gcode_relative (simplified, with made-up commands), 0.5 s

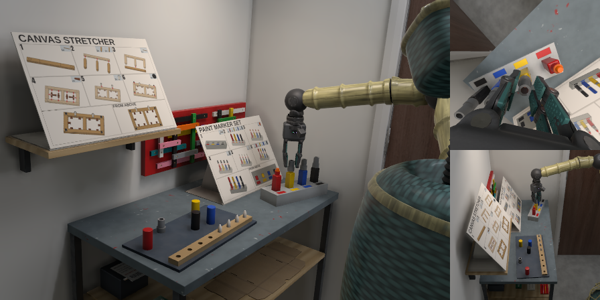R 769 -487 948, -1 -1 -100, 73 68 -1, 30. Base. Camera -167 715 1368, 71 -65 -25, -66 -75 5

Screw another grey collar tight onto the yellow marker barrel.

G91 G1 X-0.2 Y-0.1 Z-0.8 A0.4 B-0.1 C46.9 S0.0
